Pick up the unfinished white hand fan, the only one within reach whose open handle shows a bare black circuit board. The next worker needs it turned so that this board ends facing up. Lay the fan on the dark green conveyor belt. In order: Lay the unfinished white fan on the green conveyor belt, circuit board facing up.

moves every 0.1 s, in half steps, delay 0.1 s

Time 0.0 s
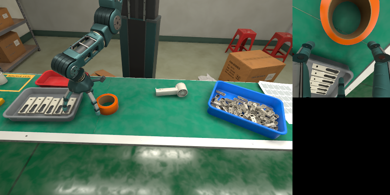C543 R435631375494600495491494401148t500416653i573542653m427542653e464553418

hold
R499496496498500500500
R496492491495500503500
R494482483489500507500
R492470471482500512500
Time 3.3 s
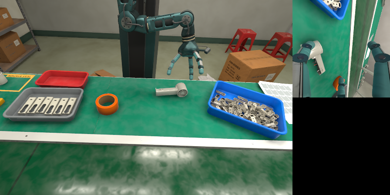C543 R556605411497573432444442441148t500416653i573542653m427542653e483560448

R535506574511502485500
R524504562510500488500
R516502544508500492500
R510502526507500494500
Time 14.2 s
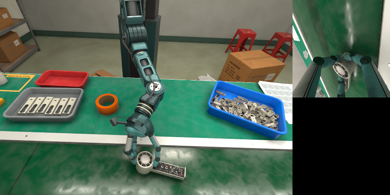C543 R497631312495581442566547559043t500489651i515509651m447531654e491566412

hold
Rt500486499i509505499m490506500
Rt500489497i509505498m488507499
Rt500489496i509505498m486508498
Rt500488501i511506501
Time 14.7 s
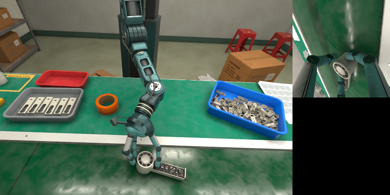C543 R497631312495581441566547559064t500478648i522513649m436537653e491566413

Rt500491503i506503502m499500499
Rt500494504i503502503m503498500
Ri499500502
Rm502499500
Rt500500501
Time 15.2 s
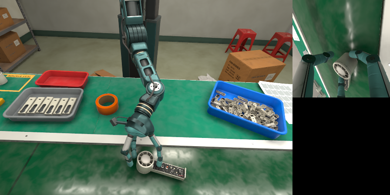C543 R497631312495581442566547559073t500469653i527516653m437537653e491566413

hold
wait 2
R500492500
R498482502500500502500
R499468506
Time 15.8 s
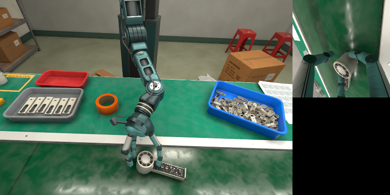C543 R497630312495581442566547559073t500469653i527516653m437537653e491567414

R500454510
R502440520
R505430532
R505430540
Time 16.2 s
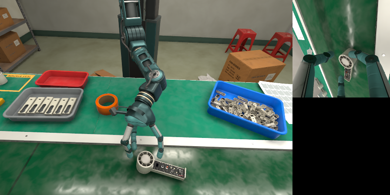C543 R498617316494581442565547559073t500469653i527516653m437537653e489570421

R505436542
R504450538
R503462532
R503476522
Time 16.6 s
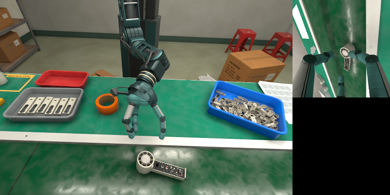C543 R499605325495581442565547559073t500469653i527516653m437537653e487572429

R501486514
hold
R500498502
R500500500
